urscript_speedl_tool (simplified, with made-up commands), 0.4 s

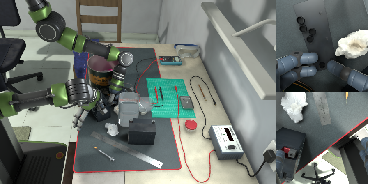R -147 766 674, -12 98 14, -59 4 -81, 126, tips 0 -75 146, 12 74 147, -12 74 146. L -45 857 854, 0 100 0, -48 1 -88, 14, tips 0 16 129, 12 -15 131, -12 -15 131. Base. Camera 862, 5 67 74, 100 -7 0

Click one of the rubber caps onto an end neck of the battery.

right: speedl(in_tool([0.002, -0.007, 0.000, 0.00, 0.00, 0.00]), a=5)
right: rq_move(0)
right: set_thumb([0.000, 0.000, 0.000])
right: set_index([0.000, 0.000, 0.000])
right: set_middle([0.000, 0.000, 0.000])
left: speedl(in_tool([0.000, 0.000, 0.000, 0.00, 0.00, 0.00]), a=5)
left: rq_move(226)
left: set_thumb([0.000, 0.000, 0.000])
left: set_index([0.000, 0.000, 0.000])
left: set_middle([0.000, 0.000, 0.000])
set_base([0.000, 0.000, 0.000])
